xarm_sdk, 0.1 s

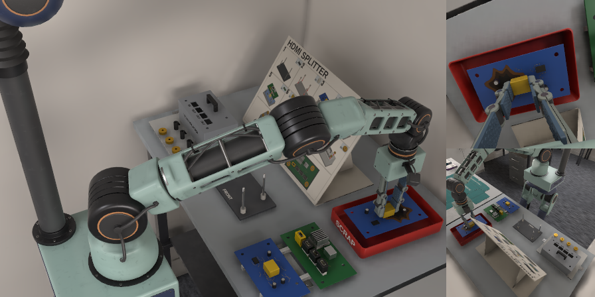R 685 -35 925, 0 1 -100, -100 7 0, 31. Base. Camera -137 -770 1970, 34 69 -64, 89 -45 0
arm.set_servo_cartesian([685.1, -35.4, 925.4, -179.8, 0.6, -94.3])
arm.set_gripper_position(191)
base.move(0.0, 0.0, 0.0)

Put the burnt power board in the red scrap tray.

arm.set_servo_cartesian([682.8, -34.4, 898.1, -179.6, 0.6, -94.3])
arm.set_gripper_position(144)
base.move(-0.1, -0.1, 0.0)
